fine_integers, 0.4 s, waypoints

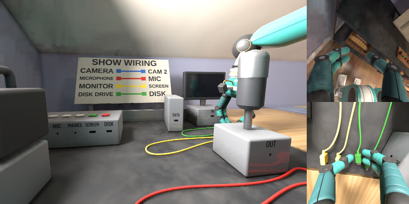R 503 -427 812, 12 1 -99, 98 15 12, 19, tips 0 -19 144, 12 18 146, -12 18 146. L 237 236 547, 68 -18 -72, 23 -87 44, 40, tips 0 29 145, 12 -28 146, -12 -28 146. Base. Camera 178 -32 937, 93 -35 -12, -35 -94 0
50281,-42731,81219,19890,23215,1317,1942,0,-1858,14418,1151,1770,14577,-1151,1818,14577,23708,23641,54721,25754,5419,9583,4005,0,2930,14535,1152,-2772,14633,-1152,-2798,14647,0,0,0

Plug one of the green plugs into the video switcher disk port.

50638,-43415,79727,19414,23489,1587,1301,0,-2061,14590,1151,1898,14664,-1151,1911,14677,23713,23635,54719,25756,5420,9583,3979,0,2918,14483,1152,-2746,14640,-1151,-2794,14688,-12,1,-3
